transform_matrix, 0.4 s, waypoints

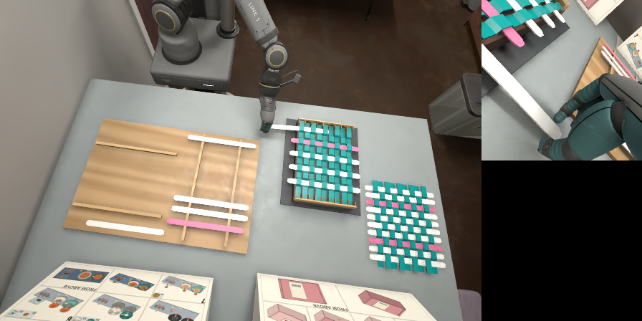R 354 332 24, 0 0 -100, 100 -3 0, 12, tips 13 22 104, 13 57 105, 5 37 62. Base. Camera 717 257 690, -33 1 -94, -10 99 5
matrix: 0.033 0.999 0.001 0.354 0.999 -0.033 -0.001 0.332 -0.001 0.001 -1.000 0.024; gripper: 0.012; thumb: 0.013 0.022 0.104; index: 0.013 0.057 0.105; middle: 0.005 0.037 0.062
base: 0.000 0.000 0.000

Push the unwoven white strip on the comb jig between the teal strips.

matrix: 0.033 0.999 0.001 0.354 0.999 -0.033 0.000 0.332 0.000 0.001 -1.000 0.024; gripper: 0.004; thumb: 0.013 0.028 0.104; index: 0.013 0.051 0.105
